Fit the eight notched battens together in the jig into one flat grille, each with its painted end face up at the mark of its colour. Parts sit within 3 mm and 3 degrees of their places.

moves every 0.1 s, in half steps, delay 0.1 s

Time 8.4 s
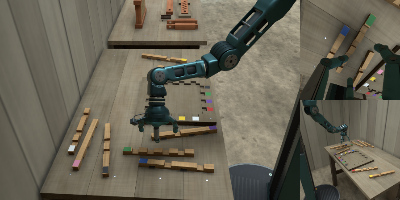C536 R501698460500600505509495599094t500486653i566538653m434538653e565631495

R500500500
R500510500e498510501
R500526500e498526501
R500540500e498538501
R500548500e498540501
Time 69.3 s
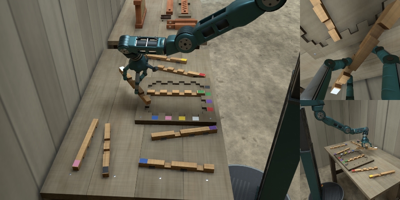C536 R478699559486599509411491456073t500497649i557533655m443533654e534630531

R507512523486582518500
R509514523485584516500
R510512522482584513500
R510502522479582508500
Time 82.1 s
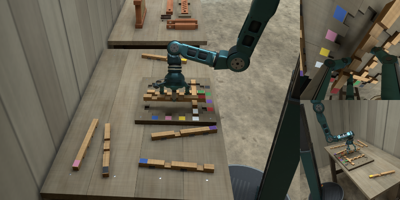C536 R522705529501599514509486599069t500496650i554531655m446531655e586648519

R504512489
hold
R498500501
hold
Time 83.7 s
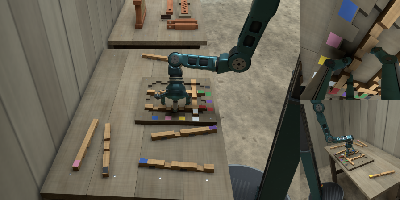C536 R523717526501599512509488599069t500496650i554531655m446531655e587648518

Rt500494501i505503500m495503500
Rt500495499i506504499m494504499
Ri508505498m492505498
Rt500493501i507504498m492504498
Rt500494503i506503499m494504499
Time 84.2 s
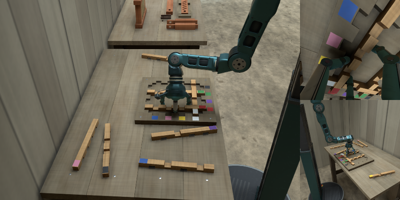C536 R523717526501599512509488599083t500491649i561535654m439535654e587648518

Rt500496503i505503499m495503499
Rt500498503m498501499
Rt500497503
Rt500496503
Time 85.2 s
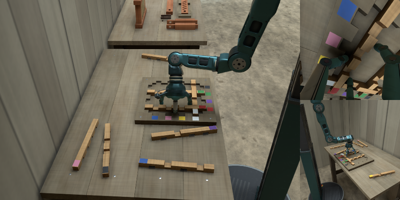C536 R523717527501599512509488599095t500486652i566538653m434538653e587648518

R500462496500498500500t500498501
R498452496500494500500t500503501
R491456491501484502500t500504500
R484468481503470505500t500504500
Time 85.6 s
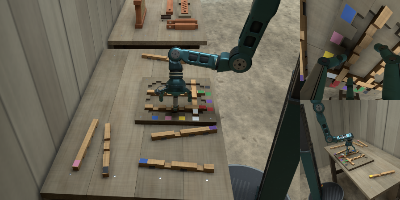C536 R523709526501599512507488599097t500482653i566538653m434538653e587648518

R478484468502454510500
R473494457504442513500
R470498446507430514500
R469500439508422516500
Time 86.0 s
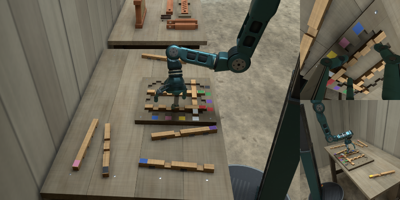C536 R518705519489599512476485596095t500486653i566538653m434538653e585648517

R471500434509420518500
R474500432510420517500
R475498430510420517500
R479498428510422517500
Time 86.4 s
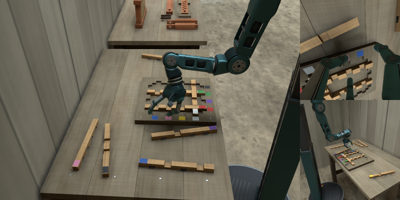C536 R512705505471595508429473565095t500486653i566538653m434538653e582647513

R485498427512422516500
R489500426514420515500
R492500424514420511500
R496498422517420507500
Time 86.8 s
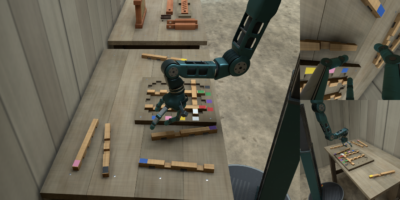C536 R508704489458591494410459511095t500486653i566538653m434538653e580647509

R501498422518420505500
R506500424517422503500
R512500423517422499500
R517500423517420494500
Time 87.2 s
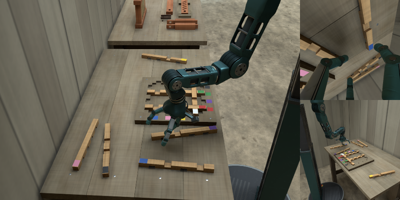C536 R508704472462590482422458453095t500486653i566538653m434538653e576645502

R523500427518422491500
R527504432518426487500
R528514442517436485500
R523526456515450484500
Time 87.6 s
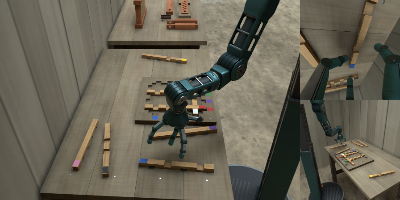C536 R513705455480595477461471413095t500486653i566538653m434538653e571641492

R520528473511466486500
R513524485508480489500
R506514495504490494500
hold
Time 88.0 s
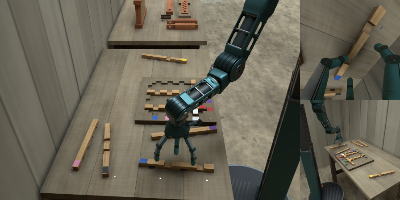C536 R518710449496598483485482403095t500486653i566538653m434538653e566636483

R500500500
hold
R500502500
R500512500
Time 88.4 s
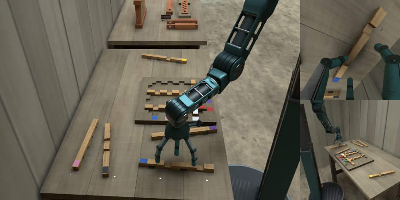C536 R518711449498599483486483403095t500486653i566538653m434538653e566635483

R500524500
R500534500
R501538502
R501532502
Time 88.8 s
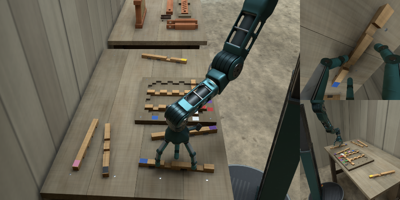C536 R518717449498599483486483403095t500486653i566538653m434538653e565634482

R500522500
R500512500
hold
Rt500499500
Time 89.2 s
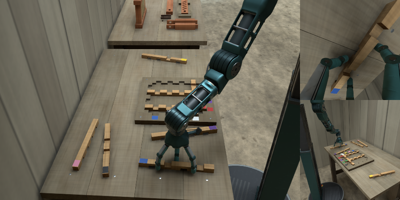C536 R518721449497598483486483403094t500487653i566538653m434538653e562632480

Rt500499499
Ri498499499m503498500
R500500500t500509497i491495502m509495502
Rt500510496i491495502m509495502
Rt500510496i491495502m509495502
Rt500510495i491495501m509495501
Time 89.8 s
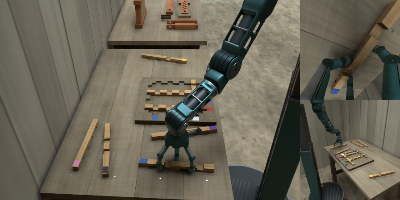C536 R518721449498598483486483403077t500494649i559534655m442534654e562632480

Ri491495501m509495501
Rt500508497i491495501m509495501
Ri491495501m509495501
hold
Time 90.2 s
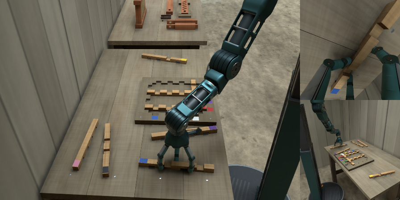C536 R518721449497598483486483403070t500496649i555532655m445531655e562632480

Ri493496501m507496501
Rt500508495m506496500
hold
hold
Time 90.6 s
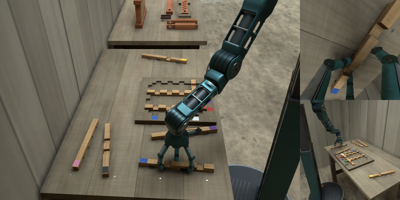C536 R518721449497598483486483403070t500496650i555531655m446531655e562632480

R500490500
R500474500
R498458501499502503500
R495444503498506501500
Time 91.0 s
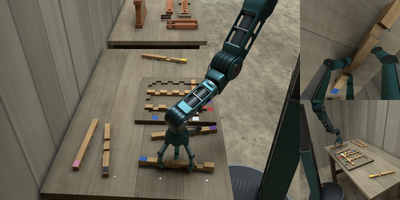C536 R518717449497598483485483403069t500495649i554531655m446531655e564633481

R482436504500516500500
R468438507500526500500
R456460514500542500500
R449486527502558499500
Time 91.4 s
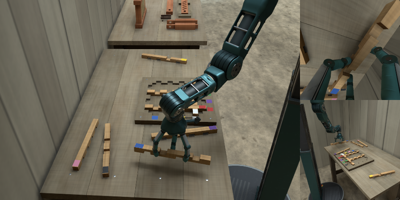C536 R513704450494598483471482406069t500495649i554531655m446531655e564634483

R448498540501568497500
R451500550500576500500
R456500556500580500500
R460498561500580500500
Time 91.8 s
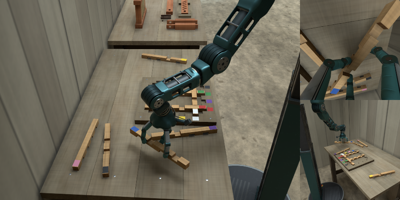C536 R502704459487599489427483434069t500495649i554531655m446531655e553628485

R464498564500580500500
R468498564498580501500
R474498566498582501500
R477498568498582501500
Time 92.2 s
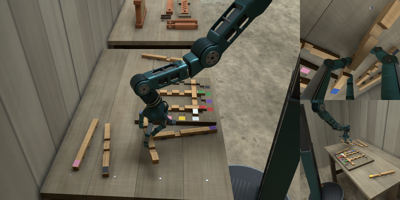C536 R494704473483599498402483488069t500495649i554531655m446531655e547626493

R481498571498582501500
R485498571498582501500
R490498571498582501500
R492498572500582500500
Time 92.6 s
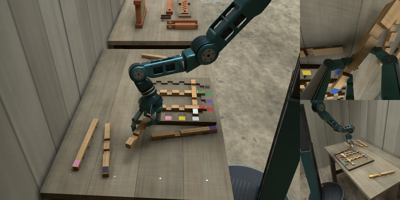C536 R490703489484599507414483548069t500495649i554531655m446531655e547629503

R494498571500582500500
R496498571498582501500
R500500573498582501500
R501498572497582499500
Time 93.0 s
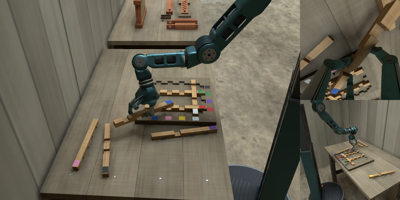C536 R489703505491599514459484590069t500495649i554531655m446531655e552633512

R503498572497582499500
R505500571498582501500
R508502572500582500500
R511502570499582498500
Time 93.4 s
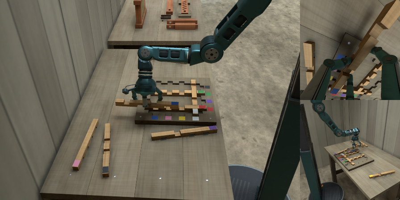C536 R490703520501599514520486597069t500495649i554531655m446531655e557637519

R511500570498582501500
R514502571498582501500
R516502570499582498500
R517500567499582498500
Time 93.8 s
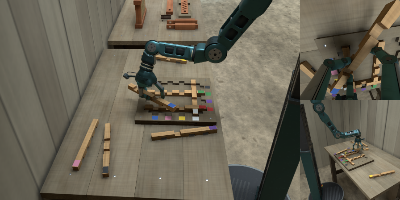C536 R493704536509599509573487567069t500495649i554531655m446531655e563640524

R518500567500580500500
R519502564500576500500
R517502554500564500500
R515506541502552499500
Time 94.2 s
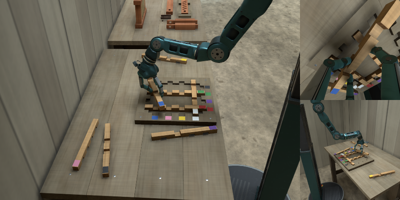C536 R497704550513599501598487516069t500495649i554531655m446531655e567641527

R513512527502536499500
R508518516500522500500
R503512507500510500500
R501504502502502499500
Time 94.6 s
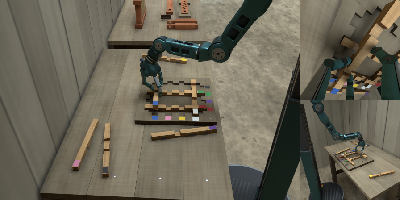C536 R499707555513599498599487491069t500495649i554531655m446531655e569642528

hold
hold
R499508498501500502500
R499518498
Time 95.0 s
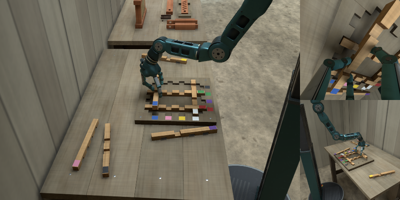C536 R499707555513599499599487491069t500495649i554531655m446531655e569642528

R499526498501498502500
R500528500
R500528500
R500524500
